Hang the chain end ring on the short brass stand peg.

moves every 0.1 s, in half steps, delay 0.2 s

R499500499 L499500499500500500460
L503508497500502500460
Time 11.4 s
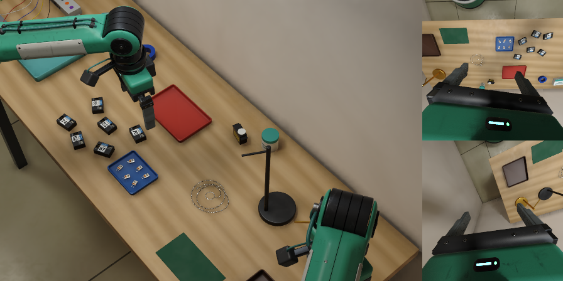C552 R544773382499600500453500588110e509732297 L454782490500600500453500588110e363740489

L510520496500508500460
L521542493500516500460
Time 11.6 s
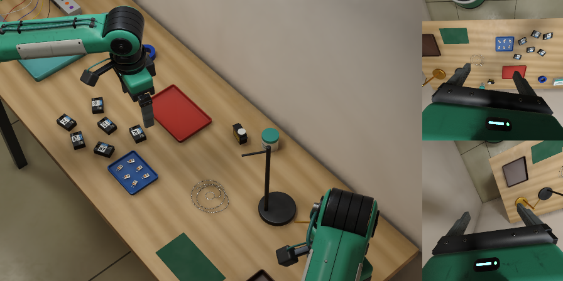C552 R544773382499600500453500588110e509732297 L455783490500600500454500589070e363741489

L535564491500522500465
L544582488500528500500e544516505
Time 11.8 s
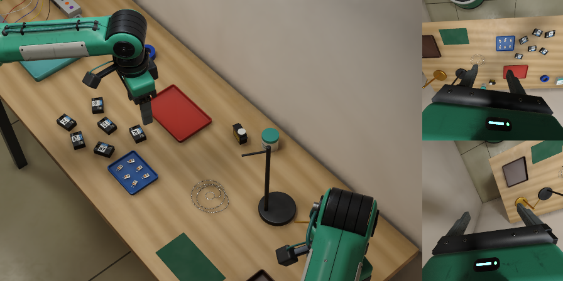C552 R544773382499600500453500588110e509732297 L457786489499600500458500591045e365742489

L550590488501532499500e548516503
L550592488501534499500e551520503
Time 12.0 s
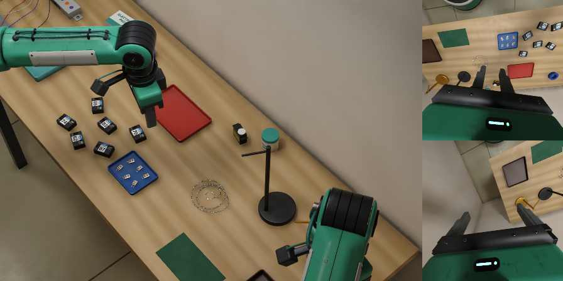C552 R544773382499600500453500588110e509732297 L461795488499600500467500595032e369743490

L550592488499534499500e555524502
L550594488499534499500
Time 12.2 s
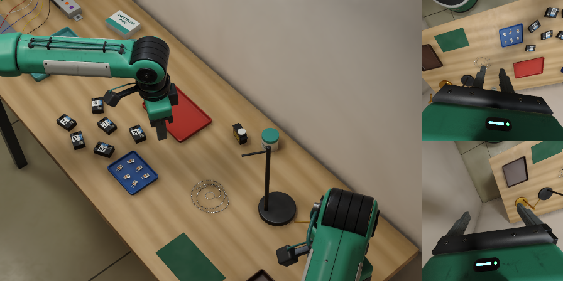C552 R544773382499600500453500588110e509732297 L467805487499600500480500598032e375745490

L551594486501534499500
L552592488501534499500
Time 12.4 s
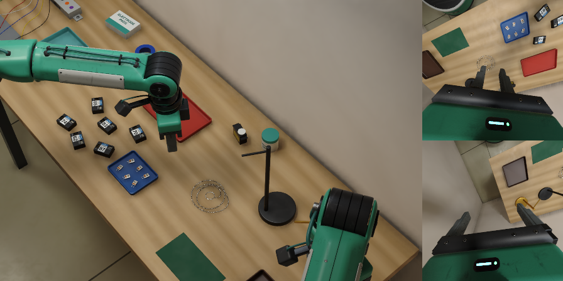C552 R544773382499600500453500588110e509732297 L472815486499600500492500600032e381749491

L551592489500534497500e562534495
L548594489500532497500e562536492
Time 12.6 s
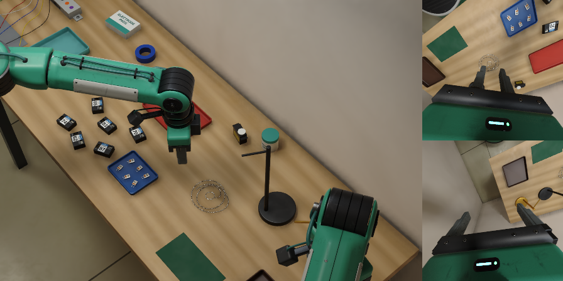C552 R544773382499600500453500588110e509732297 L479827485499600500508500600032e387753490

R497502497 L545592489501530499500e558540491
L535588491501524499500e551544492
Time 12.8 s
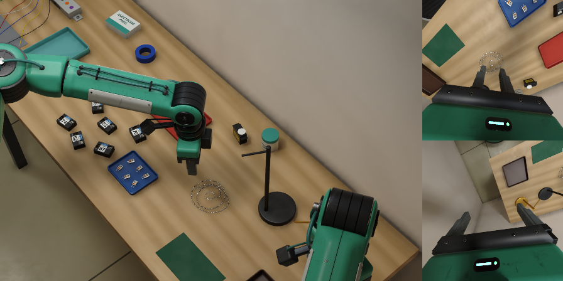C552 R544773382499600500453500588110e509732297 L483834484500600500517500599032e394756490

L524582493500516497500e538536493
L510566496
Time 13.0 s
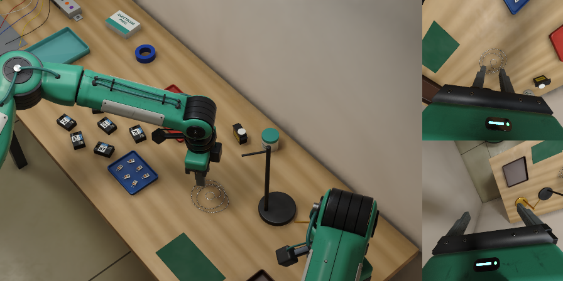C552 R544773382499600500453500588110e509732297 L488846483500600500527500596032e399761489

L503546497500502500500
L501522499
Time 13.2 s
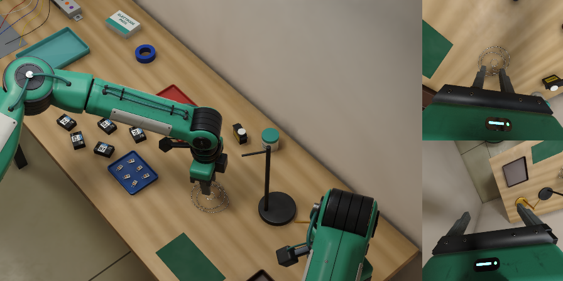C552 R544773382499600500453500588110e509732297 L489851483500600500529500596032e402764488

L499508499
L499502499
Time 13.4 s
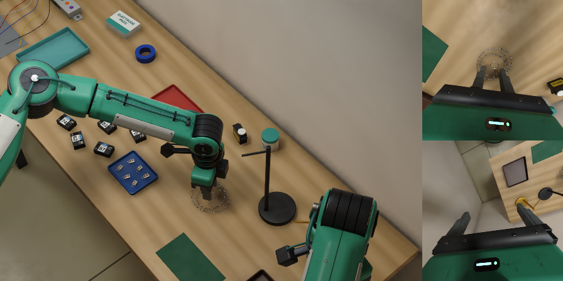C552 R544773382499600500453500588110e509732297 L489854483500600500529500596032e403765488

hold
hold
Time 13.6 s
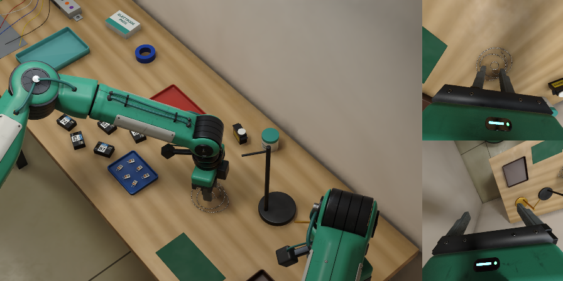C552 R544773382499600500453500588110e509732297 L489854483500600500529500596032e403766488

hold
hold
L497500497
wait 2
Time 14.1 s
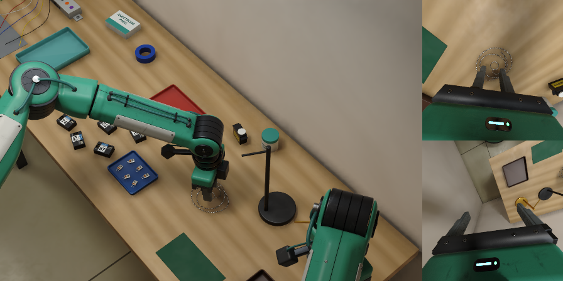C552 R544773382499600500453500588110e509732297 L489854483500600500529500596032e403766488

hold
L499502499
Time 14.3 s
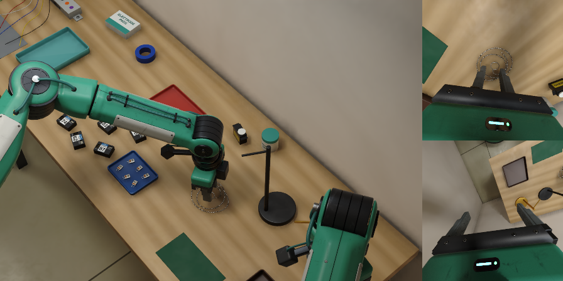C552 R544773382499600500453500588110e509732297 L489854483500600500529500596032e403766488

L497506500
L499510501
L499510501
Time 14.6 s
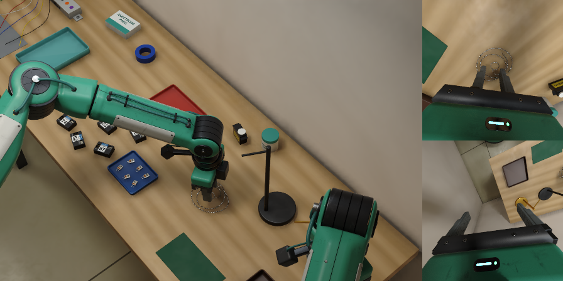C552 R544773382499600500453500588110e509732297 L489855483500600500529500596032e403766488

L497510500
L497510500
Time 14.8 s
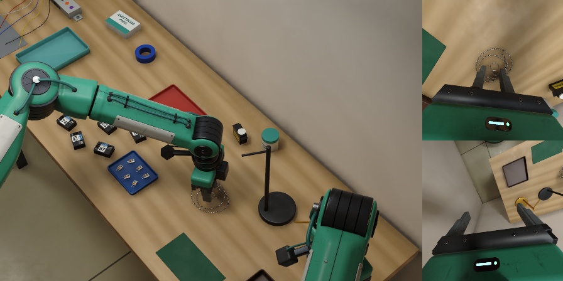C552 R544773382499600500453500588110e509732297 L489856484500600500529500596032e403766488

L499510501
L499508501
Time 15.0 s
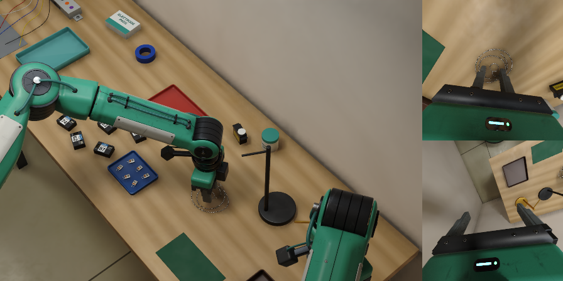C552 R544773382499600500453500588110e509732297 L488857484500600500529500596032e403767489

L500510500
L499510499501500499500
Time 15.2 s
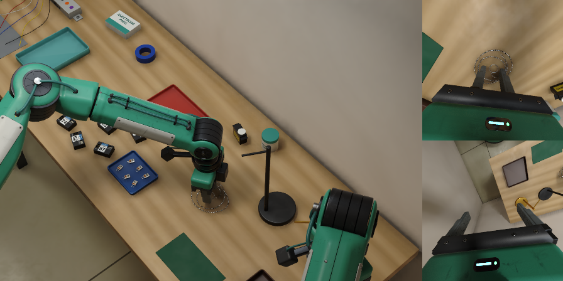C552 R544773382499600500453500588110e509732297 L488858484500600500529500596032e403768489

L499510499
L499510499
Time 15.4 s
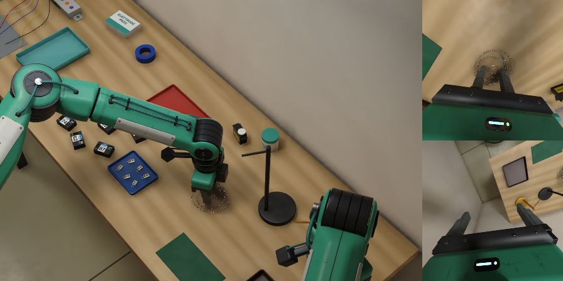C552 R544773382499600500453500588110e509732297 L489859484500600500529500596032e403768489

L499510499
L499510499
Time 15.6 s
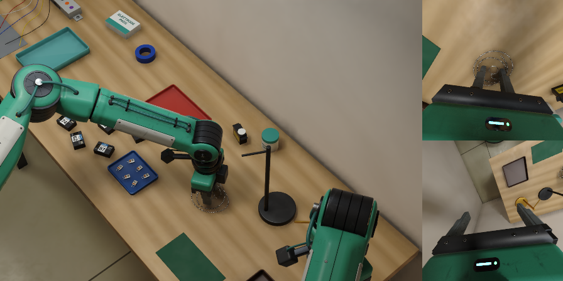C552 R544773382499600500453500588110e509732297 L489860484500600500529500596032e403769489

L499500499
hold
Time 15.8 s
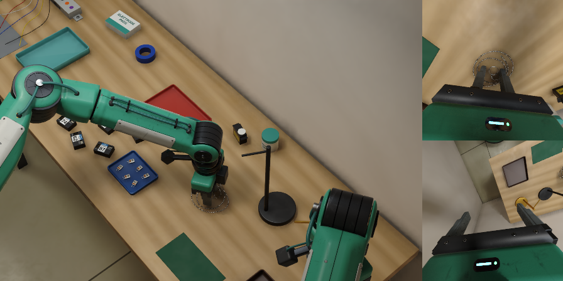C552 R544773382499600500453500588110e509732297 L489860484500600500529500596032e403769489

hold
hold
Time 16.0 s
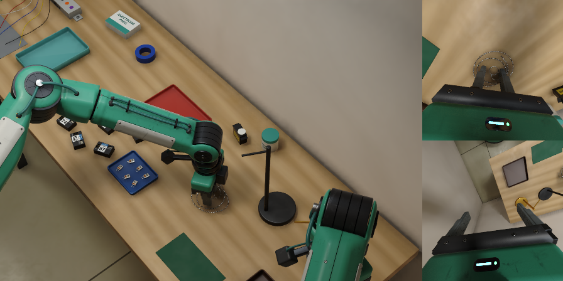C552 R544773382499600500453500588110e509732297 L489860484500600500529500596032e403769489

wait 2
L499500501500502500496
L500500503499502499493
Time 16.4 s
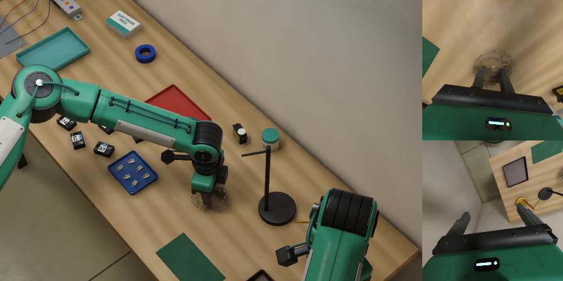C552 R544773382499600500453500588110e509732297 L489860484500600500529500596032e403769489

L500502503
L500504500
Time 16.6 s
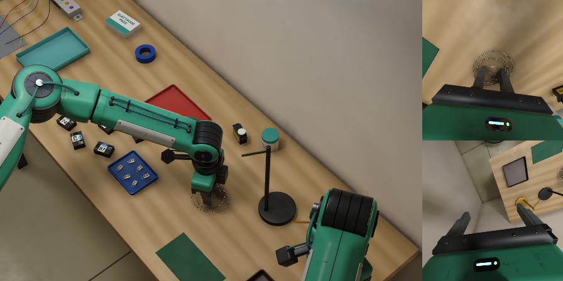C552 R544773382499600500453500588110e509732297 L489860484500600500530500595025e403769489

hold
hold
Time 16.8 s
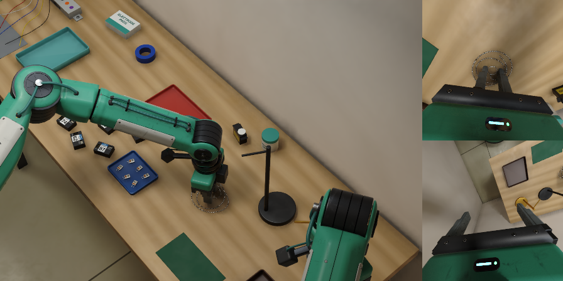C552 R544773382499600500453500588110e509732297 L489860485501600500530500595025e403769489

L499504499500500500497
hold
hold
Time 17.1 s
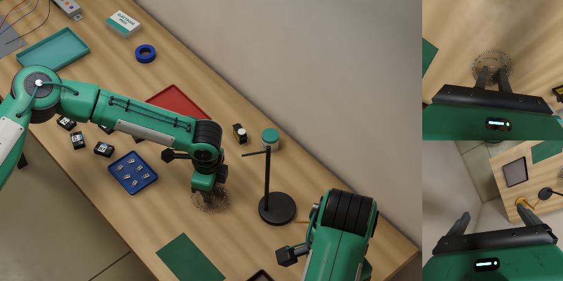C552 R544773382499600500453500588110e509732297 L489860485501600500530500595023e403769489

hold
L499498499
L499490499
L500476497503502497500
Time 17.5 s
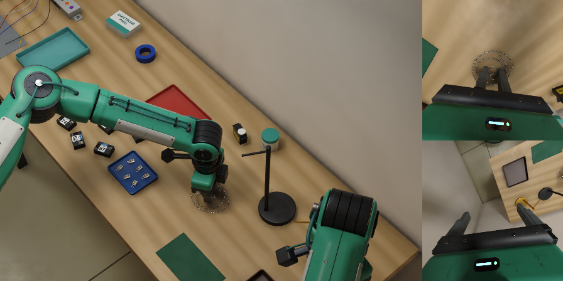C552 R544773382499600500453500588110e509732297 L489860485501600500530500595023e403769489

L502466493506504494500
L503464486510508487500
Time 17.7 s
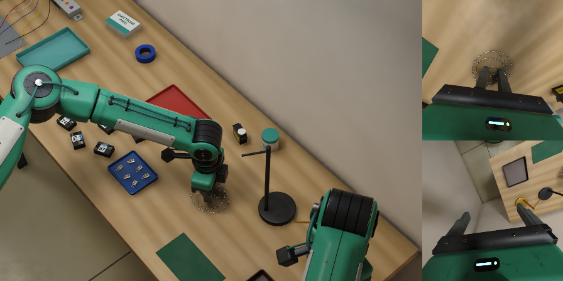C552 R544773382499600500453500588110e509732297 L489859485501600500530500595023e402768489

L507466482514512480500
L507468479517516475500e472472505
